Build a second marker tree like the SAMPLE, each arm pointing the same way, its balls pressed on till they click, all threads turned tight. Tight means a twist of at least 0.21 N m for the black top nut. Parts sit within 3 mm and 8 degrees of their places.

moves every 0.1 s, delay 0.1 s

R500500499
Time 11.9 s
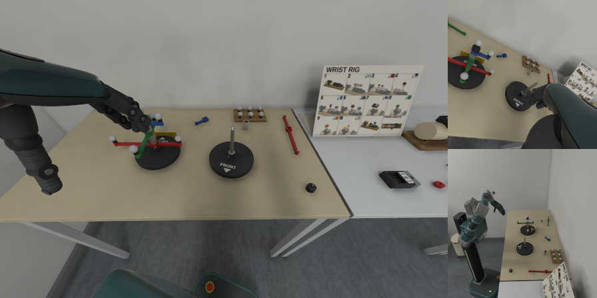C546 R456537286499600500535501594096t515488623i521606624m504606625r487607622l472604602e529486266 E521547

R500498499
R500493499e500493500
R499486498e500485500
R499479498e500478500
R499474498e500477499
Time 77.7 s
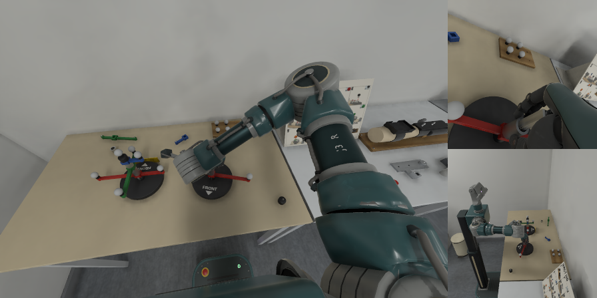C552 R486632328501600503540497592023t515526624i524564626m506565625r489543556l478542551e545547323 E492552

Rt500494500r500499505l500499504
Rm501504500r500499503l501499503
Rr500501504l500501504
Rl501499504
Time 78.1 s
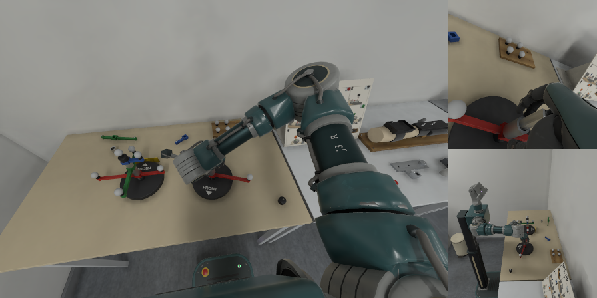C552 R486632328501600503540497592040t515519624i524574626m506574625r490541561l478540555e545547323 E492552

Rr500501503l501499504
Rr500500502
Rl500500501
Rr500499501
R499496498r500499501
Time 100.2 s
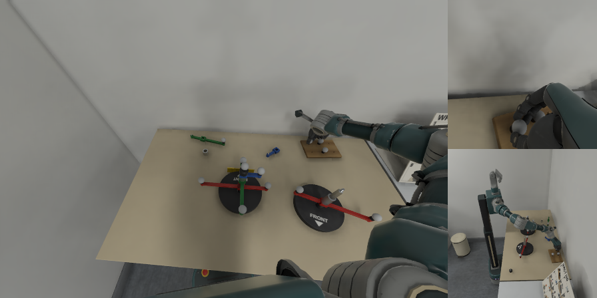C552 R606646375500600500570500571016t515530624i524560626m506563625r491541557l479541552e607557287 E492552

R457480466500493500500
R455477467500493500500r500501499
R454474471500492500500e507493489
R453471479499490500500e502492495
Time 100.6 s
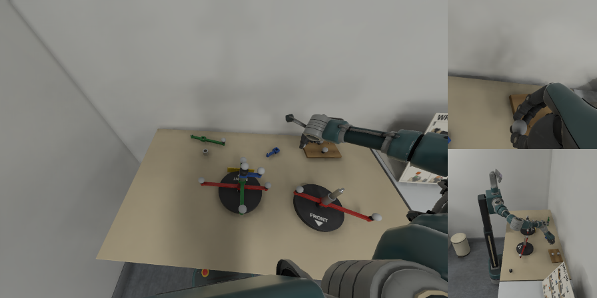C552 R589638363500600501564499577016t514530624i524560626m506563625r490542556l478542551e613555279 E492552

R454469490499488500500e498491503
R459474505499488500500e492492513
R466483517500490500500
R478497519500493500500
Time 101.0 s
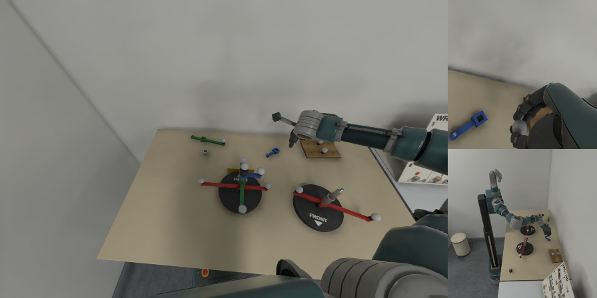C552 R572627359500600500552500586016t514530624i524560626m506563625r490543556l478542551e612552280 E492552

R488506513500496500500
R495508504
R498503500
hold
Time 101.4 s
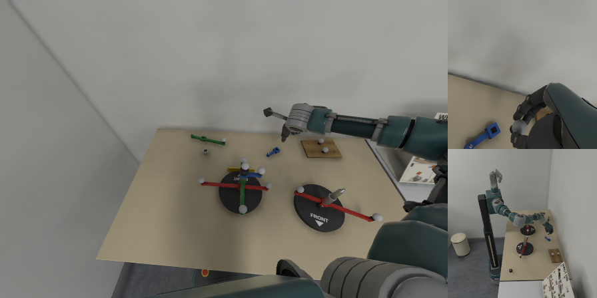C552 R566627364500600500546500589016t514530624i524560626m506563625r490543556l478542551e609551286 E492552

hold
B499503501
B496511505
B492524510
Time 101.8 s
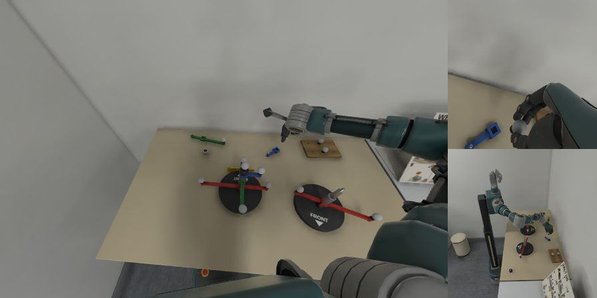C552 R566627365500600500546500589016t514530624i524560626m506563625r490543556l478542551e608551286 E492552

B488537516
B484548521
B481556525
B478562528
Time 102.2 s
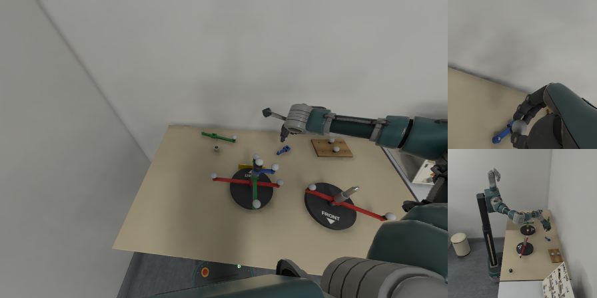C552 R564627364500600500546500589016t514530624i524560626m506563625r490543556l478542551e607551286 E492552

B477565529
B477565529
B478563528
B480558526
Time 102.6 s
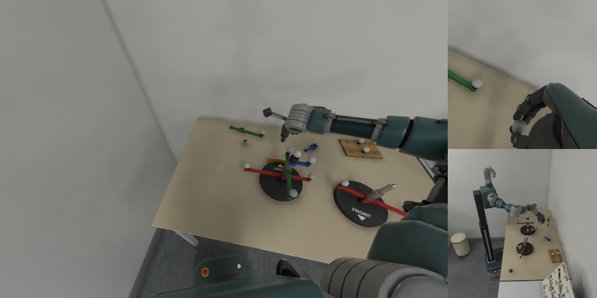C552 R565627364500600500546500589016t514530624i524560626m506563625r490543556l478542551e609551286 E492552

B483550523
B487540518
B490528513
B495516507
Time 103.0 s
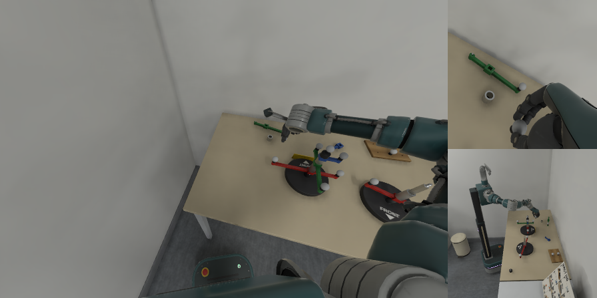C552 R566627365500600500546499589016t514530624i524560626m506563625r490543556l478542551e610551286 E492552

hold
hold
hold
hold
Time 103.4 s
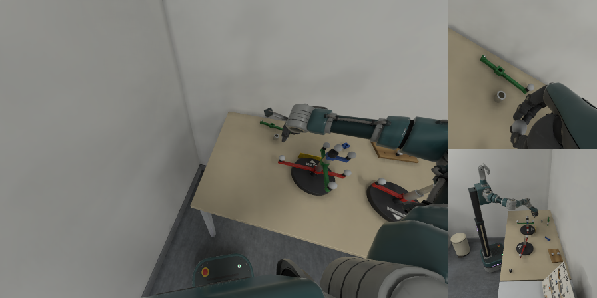C552 R566627365500600500546500589016t514530624i524560626m506563625r490543556l478542551e609551286 E492552

hold
hold
hold
hold
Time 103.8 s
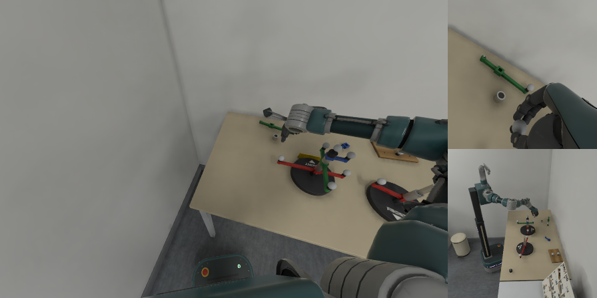C552 R566627365500600500546500589016t514530624i524560626m506563625r490543556l478542551e609551286 E492552

hold
R497500510500499500500
R495501524500498500500
R492502540500496500500
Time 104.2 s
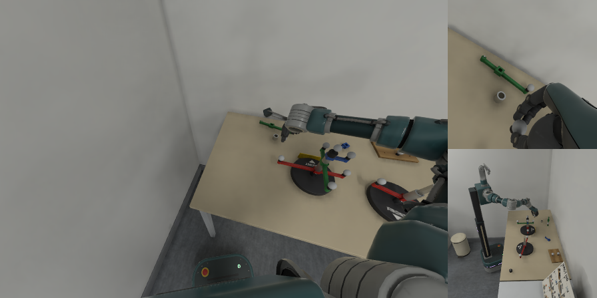C552 R565627366500600500545500589016t514530624i524560626m506563625r490543556l478542551e608551287 E492552

R490503550500495500500e474500531
R487503558501494500500e465501538
R485503562501494500500
R483504563501494500500
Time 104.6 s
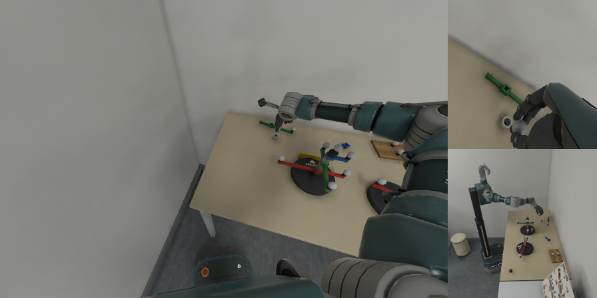C552 R562629385500600500540500592016t514530624i524560626m506563625r490543556l478542551e598551299 E492552

R482508561500494500500
R481512555501495500500
R483517545501496500500
R488519529501497500500
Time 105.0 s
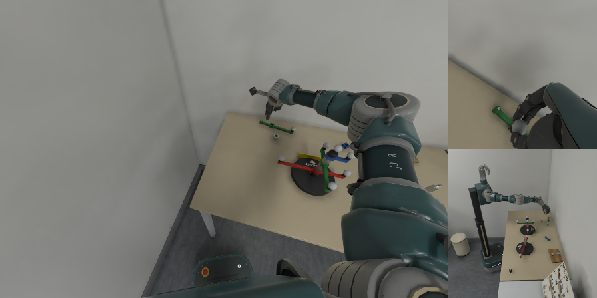C552 R556633410500600499532501595016t514530624i524560626m506563625r490543556l478542551e578557313 E492552

R494518515
R498511504
hold
hold
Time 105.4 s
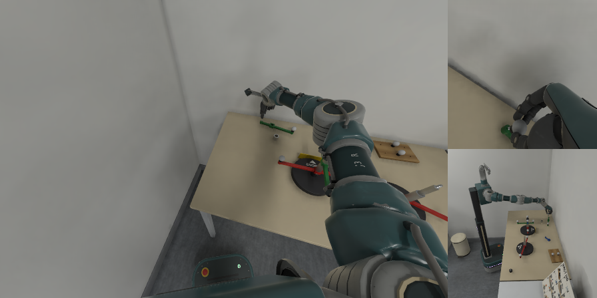C552 R553640418499600499530501596016t514530624i524560626m506563625r490543556l478542551e566565318 E492552

R499499498501500499500
hold
hold
hold
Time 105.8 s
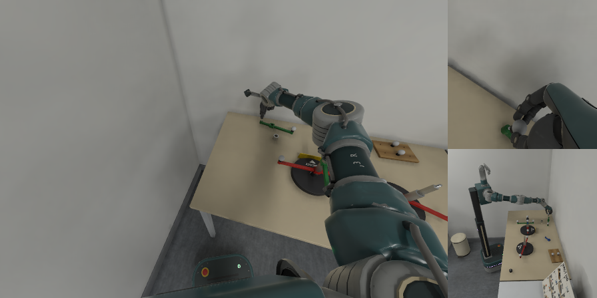C552 R553640418500600500530500596016t514530624i524560626m506563625r490543556l478542551e566565318 E492552

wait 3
R500498497
Rt502526491i498484494
hold
R498499498
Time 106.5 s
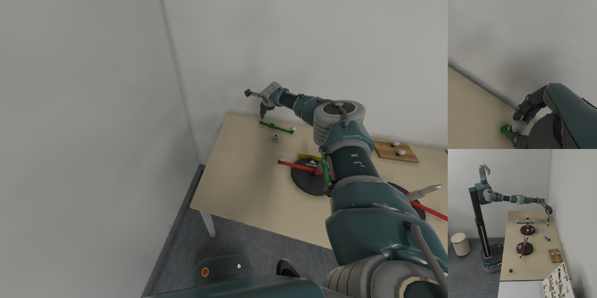C552 R553640418500600500530500596016t514530624i525559625m506563625r490543556l478542551e566565318 E492552

Rt503527490i496487495
R499501499499500501500
R500504501498500501500t505528490
R501507503498500501500
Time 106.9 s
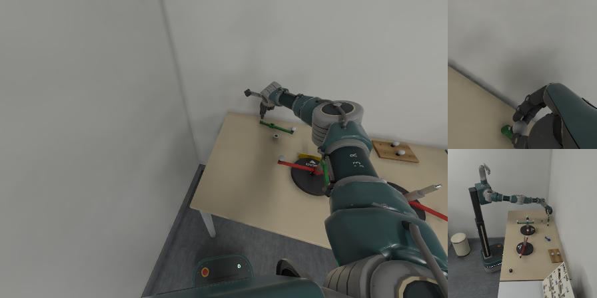C552 R553640419499600499530501596016t512530624i524558625m505563625r490543556l478542551e565565318 E492552

R500508503498500501500
R500508501
R499505499
R499502497
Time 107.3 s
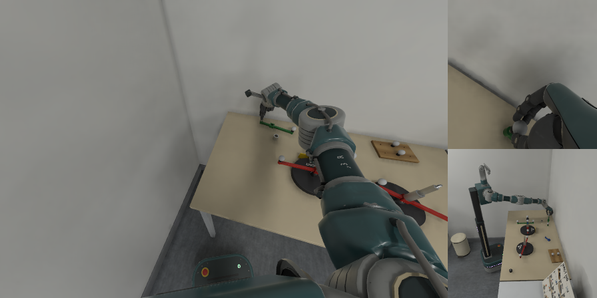C552 R554644420498600496529504595016t513530624i524558625m505563625r490543556l478542551e559570319 E492552

hold
hold
R500498497500500500500
Rt506528489i497486494
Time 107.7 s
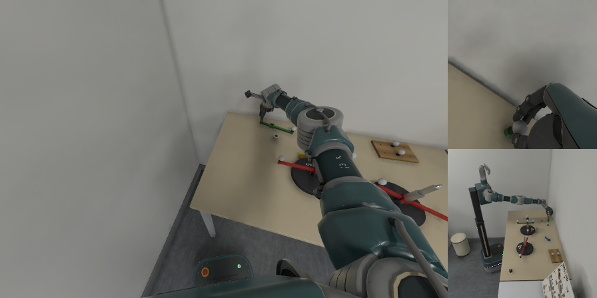C552 R554644420498600497529504596016t513530624i524558625m505563625r490543556l478542551e558570319 E492552

R499499497
hold
hold
hold
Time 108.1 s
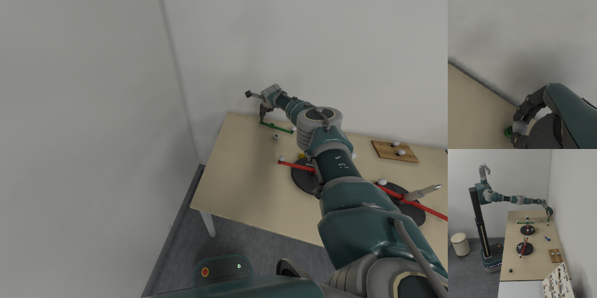C552 R554644420498600496529504595016t514530624i523559625m505563625r490543556l478542551e558570319 E492552

hold
R499498496
hold
R499498496
hold
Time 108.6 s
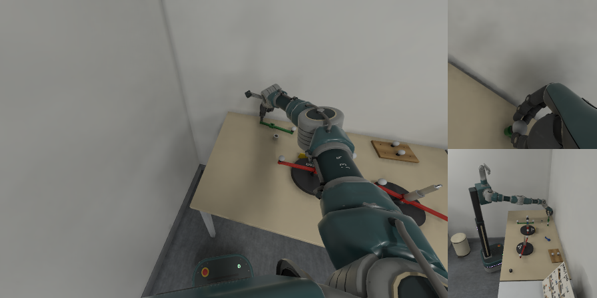C552 R554644420498600496529504596016t514530624i523559625m505563625r490543556l478542551e559570319 E492552

hold
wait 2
R499500497
R499501497
R499503497
